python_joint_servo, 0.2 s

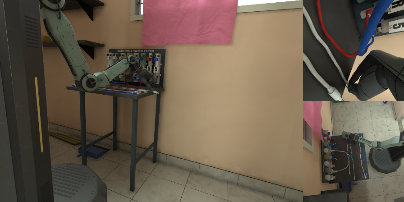R joints 27 19 102 -21 -74 -29, 594 -374 738, -15 -60 -79, 97 -25 0, 0, tips 20 49 147, 23 63 148, 9 53 81, -14 50 72. Torso joints 449. Base. Camera -565 -648 887, 95 23 -20, 24 -97 5
arm.servo_j([0.478, 0.328, 1.772, -0.370, -1.283, -0.503])
arm.gripper.move(0.000)
arm.move_thumb(0.020, 0.049, 0.147)
arm.move_index(0.023, 0.063, 0.148)
arm.move_middle(0.009, 0.053, 0.081)
arm.move_ring(-0.014, 0.050, 0.072)
torso.move(0.449)
base.move(0.000, 0.000, 0.000)

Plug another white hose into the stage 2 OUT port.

arm.servo_j([0.480, 0.330, 1.769, -0.368, -1.282, -0.503])
arm.move_thumb(0.020, 0.045, 0.148)
arm.move_index(0.022, 0.067, 0.149)
arm.move_middle(0.009, 0.053, 0.083)
arm.move_ring(-0.014, 0.050, 0.074)
